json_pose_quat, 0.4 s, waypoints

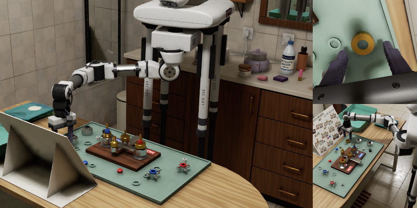R 764 -293 67, 3 1 -100, 90 -43 2, 61. Base. Camera 2271 661 935, -88 -31 -36, -35 94 3
{"arm": {"position": [0.764, -0.293, 0.067], "rotation": [0.003, 0.845, 0.535, 0.014], "gripper": 0.061}, "base": [0.000, 0.000, 0.000]}

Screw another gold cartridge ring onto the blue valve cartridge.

{"arm": {"position": [0.761, -0.292, 0.032], "rotation": [0.002, 0.844, 0.536, 0.002]}}
